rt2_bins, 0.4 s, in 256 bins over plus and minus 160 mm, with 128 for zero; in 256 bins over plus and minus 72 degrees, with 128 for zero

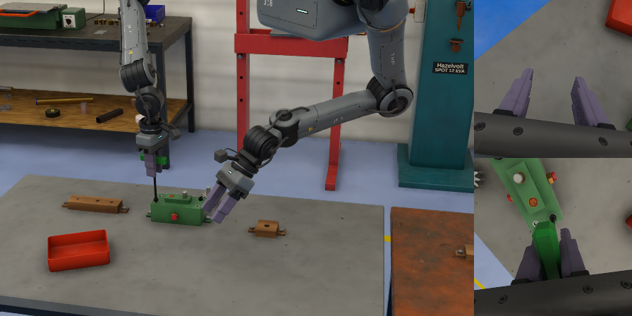R 340 -273 162, 0 0 -100, 86 50 0, 22. L 354 57 179, 62 -12 -78, -18 -98 0, 52. Base. Camera 1126 1268 971, -52 -75 -41, -82 57 0

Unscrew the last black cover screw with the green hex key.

0 127 129 150 128 128 106 254 128 128 128 128 128 128 114 128 128 128
